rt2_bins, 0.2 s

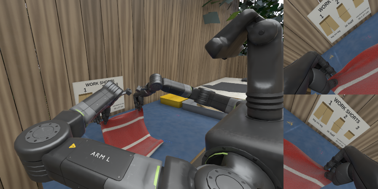R 637 -128 183, 17 0 -99, 99 0 17, 1, tips 15 33 125, 25 48 125, 3 51 126, -13 47 122, -27 49 109. L 633 110 183, 16 0 -99, -99 0 -16, 5, tips 15 -28 124, 22 -49 125, 3 -47 126, -13 -47 122, -28 -49 109. Base. Camera 15 406 491, 71 -65 -26, -68 -73 -3

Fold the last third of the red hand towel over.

0 122 128 141 128 125 128 255 128 128 128 128 128 128 128 128 128 128 128 128 128 128 128 122 128 141 128 123 128 254 128 128 128 128 128 128 128 128 128 128 128 128 128 128 128 128 128 128
